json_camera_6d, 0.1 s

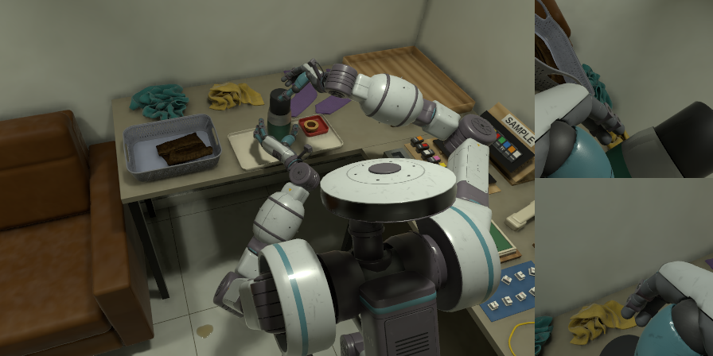R 60 -311 1419, -76 34 55, 18 -71 69, 90, tips 21 4 153, 30 113 155, 6 116 155. L 42 -192 1509, 14 -72 68, 99 13 -7, 106, tips 22 3 153, 30 -125 155, 6 -122 154. Base. Camera 1890, 2 -68 -73
{"right": {"position": [0.060, -0.311, 1.419], "rotation": [-0.621, -0.623, -0.476, 0.182, -0.705, 0.685], "gripper": 0.090, "thumb": [0.021, 0.004, 0.153], "index": [0.030, 0.113, 0.155], "middle": [0.006, 0.116, 0.155]}, "left": {"position": [0.042, -0.192, 1.509], "rotation": [0.037, -0.680, -0.733, 0.989, 0.128, -0.069], "gripper": 0.106, "thumb": [0.022, 0.003, 0.153], "index": [0.030, -0.125, 0.155], "middle": [0.006, -0.122, 0.154]}, "base": [0.000, 0.000, 0.000]}

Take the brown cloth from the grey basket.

{"right": {"position": [0.090, -0.314, 1.395], "rotation": [-0.634, -0.642, -0.432, 0.158, -0.654, 0.740], "gripper": 0.093, "thumb": [0.021, 0.003, 0.153], "index": [0.030, 0.114, 0.155], "middle": [0.006, 0.117, 0.155]}, "left": {"position": [0.034, -0.165, 1.483], "rotation": [0.035, -0.692, -0.721, 0.991, 0.119, -0.066], "gripper": 0.109, "thumb": [0.021, 0.005, 0.153], "index": [0.029, -0.125, 0.155], "middle": [0.006, -0.124, 0.154]}, "base": [0.000, 0.000, 0.000]}
